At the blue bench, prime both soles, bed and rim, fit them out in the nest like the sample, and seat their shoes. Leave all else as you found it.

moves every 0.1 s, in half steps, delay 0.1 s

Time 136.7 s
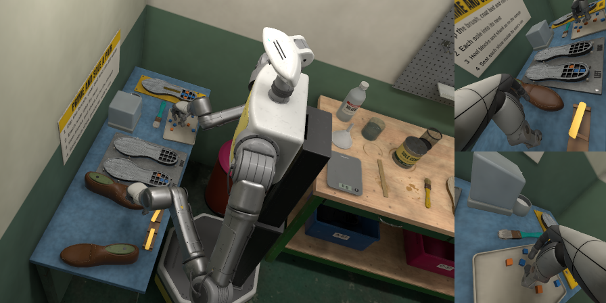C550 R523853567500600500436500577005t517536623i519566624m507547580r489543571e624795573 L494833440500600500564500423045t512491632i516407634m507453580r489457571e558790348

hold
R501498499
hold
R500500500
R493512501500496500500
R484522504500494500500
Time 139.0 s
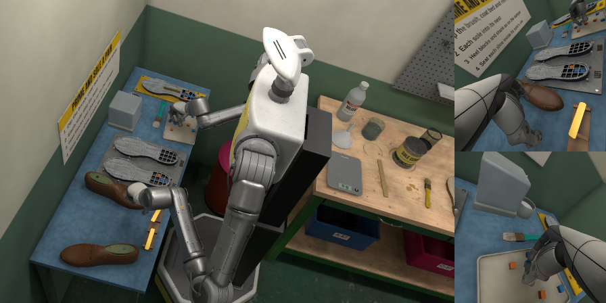C550 R520852562501600499431501573000t518539623i519562624m507547574r489544566e620797572 L494833440500600500564500423045t512491632i516407634m507453580r489457571e558790348

R486486406496482493500e463526472
R486488403496482493500e460526469
R489488403496482493500e457526466
R488488405496480493500e456526465
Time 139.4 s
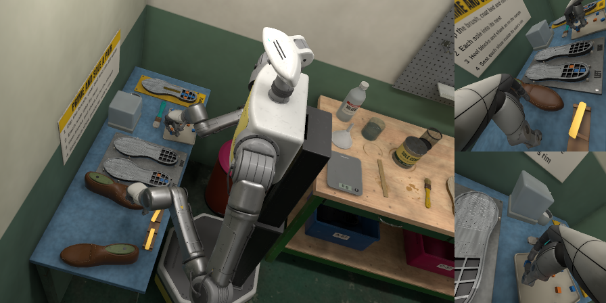C550 R517849542506600498423506563000t518539623i519562624m507547572r489545564e611803566 L494833440500600500564500423045t512491632i516407634m507453580r489457571e558790348

R488488405496480493500e455526460
R486490403496482493500e452524457
R486492403495482494500e452522455
R486496403495482494500e452518455
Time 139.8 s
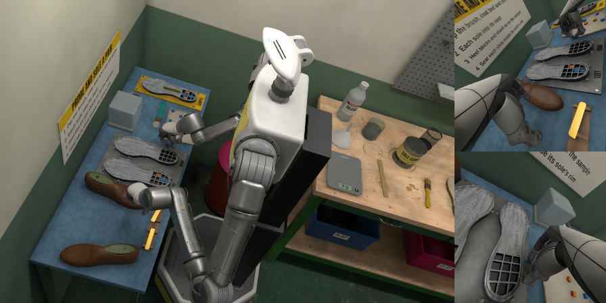C550 R514847520511599497415511551000t518539623i519562624m507547572r489545564e601808556 L494833440500600500564500423045t512491632i516407634m507453580r489457571e558790348

R488498405496482493500
R486500406497482494500
R486504406496482496500
R487512408495482494500e455510452
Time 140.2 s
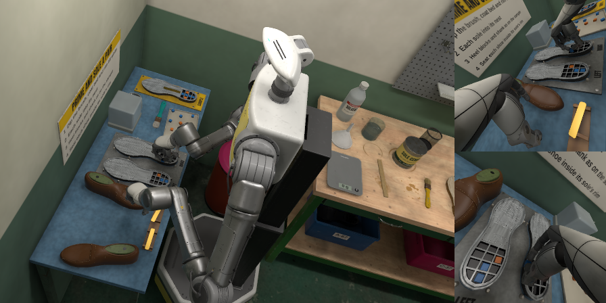C550 R510847497517598497409517537000t518539623i519562624m507547572r489545564e591811544 L494833440500600500564500423045t512491632i516407634m507453580r489457571e558790348

R490520413495484494500e458506458
R495514447497490497500
R499504484
hold
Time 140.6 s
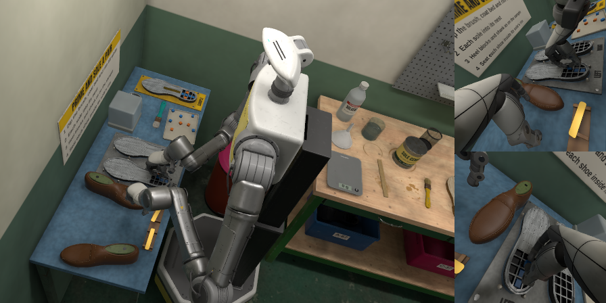C550 R508850484520598497407520530000t518539623i519562624m507547572r489545564e585812538 L494833440500600500564500423045t512491632i516407634m507453580r489457571e558790348

hold
hold
hold
R503498503
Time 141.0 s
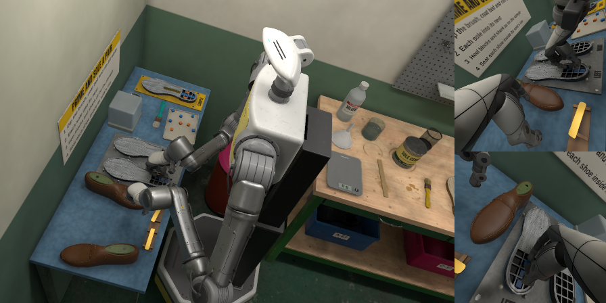C550 R508850485520598496407520530000t518539623i519562624m507547572r489545564e585812539 L494833440500600500564500423045t512491632i516407634m507453580r489457571e558790348

hold
hold
hold
R499508501
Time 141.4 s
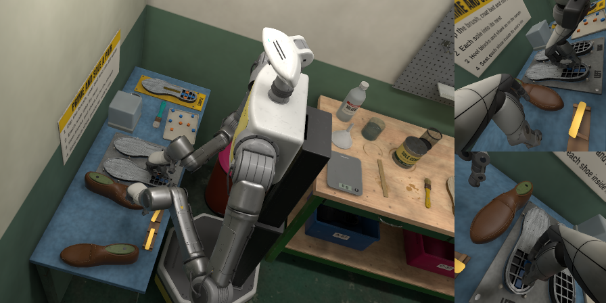C550 R509850485520598496407520530000t518539623i519562624m507547572r489545564e585812539 L494833440500600500564500423045t512491632i516407634m507453580r489457571e558790348

R499516501500498500500
R499512501
R499504501500500503500
R504502502502500520500
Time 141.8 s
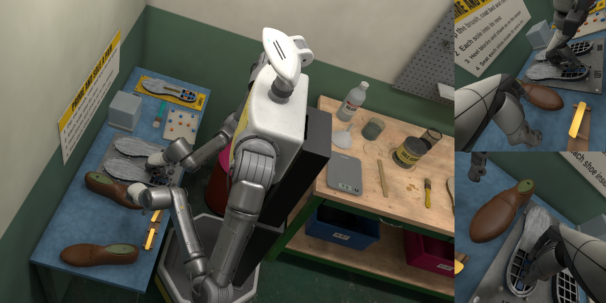C550 R508853485520598497406520529000t518539623i519562624m507547572r489545564e585812539 L494833440500600500564500423045t512491632i516407634m507453580r489457571e558790348

R510502502505500534500
R511504500505500528500t501506497i500497498r500501499
R508508500502500517500
hold
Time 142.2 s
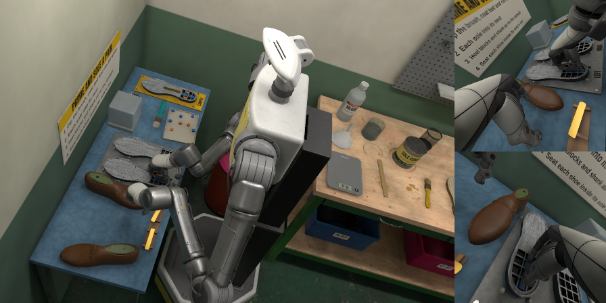C550 R508854485501600500404501529000t518540622i519563624m507547572r489545564e592812542 L494833440500600500564500423045t512491632i516407634m507453580r489457571e558790348

R501502501
hold
hold
Rt501503499
